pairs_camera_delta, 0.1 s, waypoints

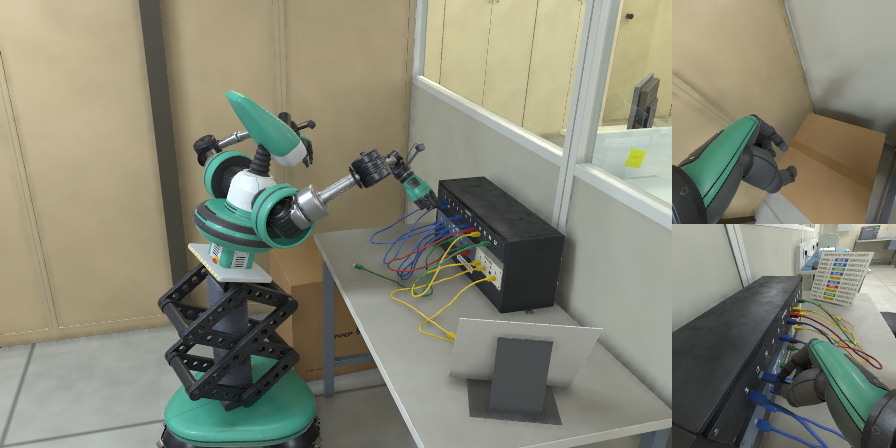R 350 -64 2165, 62 64 45, 24 40 -89, 0, tips 15 40 124, 16 56 125, 6 44 72, -10 40 64, -21 39 58. L -110 -249 2541, 21 92 34, -31 39 -87, 14, tips 15 -27 124, 15 -68 126, 6 -43 74, -10 -40 66, -21 -39 59. Base. Camera 1776, 0 -91 -41

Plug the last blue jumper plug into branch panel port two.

R: position x=+1 y=+1 z=+0 rotation rx=-0.3 ry=+0.2 rz=+0.4 thumb thumb_x=+1 thumb_y=+10 thumb_z=-3 index index_x=+2 index_y=-10 index_z=-3 middle middle_x=+0 middle_y=+0 middle_z=-3 ring ring_x=+0 ring_y=+0 ring_z=-3 little little_x=+1 little_y=+1 little_z=-2 | L: position x=+0 y=+0 z=+0 rotation rx=+0.0 ry=+0.1 rz=-0.1 grip=-1 thumb thumb_x=+0 thumb_y=+0 thumb_z=+0 index index_x=+0 index_y=+0 index_z=+0 middle middle_x=+0 middle_y=+0 middle_z=+0 ring ring_x=+0 ring_y=+0 ring_z=+0 little little_x=+0 little_y=+0 little_z=+0 | base forward=+1 left=+0 turn_left=+0.0
